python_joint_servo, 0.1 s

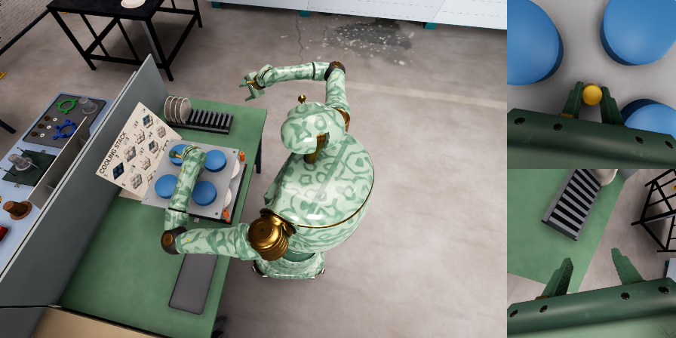R joints 86 74 -82 113 77 -69 -2, 555 -377 243, 65 0 -76, 71 -39 59, 63. L joints 75 32 -68 110 98 -121 108, 511 124 206, 35 -1 -94, -3 -100 0, 27. Torso joints 339. Base. Camera 3 393 1127, 27 -40 -87, -85 -53 -2
right.servo_j([1.502, 1.288, -1.429, 1.964, 1.351, -1.204, -0.029])
right.gripper.move(0.063)
left.servo_j([1.314, 0.560, -1.193, 1.919, 1.704, -2.107, 1.888])
left.gripper.move(0.027)
torso.move(0.339)
base.move(0.000, 0.000, 0.000)

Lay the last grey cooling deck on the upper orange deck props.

right.servo_j([1.502, 1.290, -1.429, 1.966, 1.350, -1.203, -0.029])
left.servo_j([1.296, 0.476, -1.202, 1.892, 1.680, -2.128, 1.933])
left.gripper.move(0.000)
